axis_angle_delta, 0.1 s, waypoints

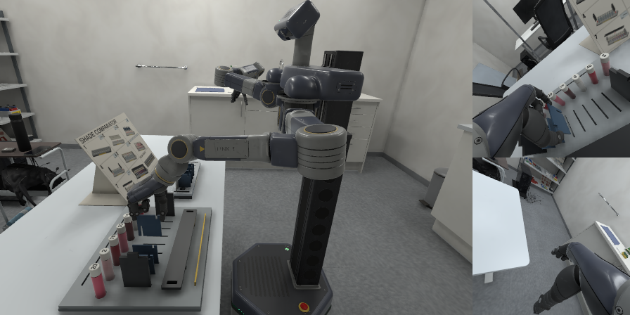R 222 -671 266, 0 0 -100, 77 -64 0, 96, tips 15 -12 123, 21 106 124, 4 106 125, -13 107 122, -28 104 102. L 500 386 134, 0 0 -100, -100 0 0, 39, tips 15 -10 124, 15 -83 126, 6 -44 65, -10 -40 58, -21 -40 53. Base. Camera 288 955 550, -3 -92 -38, -100 2 4

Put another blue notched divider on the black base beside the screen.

right position: 0.0 -0.1 -0.1; thumb: 0.0 0.0 0.0
left position: -0.2 -3.3 3.6; rotation: 0.97 0.14 0.21 0.3; gripper: 2.4; thumb: 0.1 -2.0 -0.2; index: 0.2 1.9 -0.2; middle: 0.0 0.0 -0.2; ring: 0.0 0.0 -0.1; little: 0.0 0.0 -0.1
base: 0.1 -0.1 0.0
